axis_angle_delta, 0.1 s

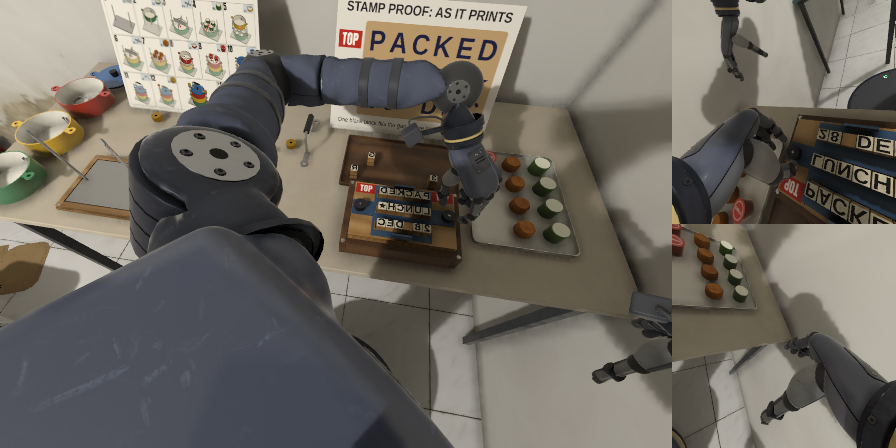R 458 -147 110, 0 0 -100, 100 0 0, 96, tips 15 -12 123, 21 106 124, 4 106 125, -13 107 122, -28 104 102. L 445 170 94, 1 0 -100, -1 100 0, 20, tips 16 -22 124, 15 -71 125, 6 -43 74, -10 -40 66, -21 -39 59. Base. Head 56 60. Camera 88 55 547, 28 41 -87, 83 -56 0

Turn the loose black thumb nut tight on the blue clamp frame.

right position: 0.0 0.0 0.0
left position: 0.0 -0.1 -0.4; rotation: 0.05 -0.44 -0.89 0.1; gripper: 2.0; thumb: 0.0 0.0 0.0; index: 0.0 0.0 0.0; middle: 0.0 0.0 0.0; ring: 0.0 0.0 0.0; little: 0.0 0.0 0.0
base: 0.0 0.0 0.0
head: -0.1 0.0
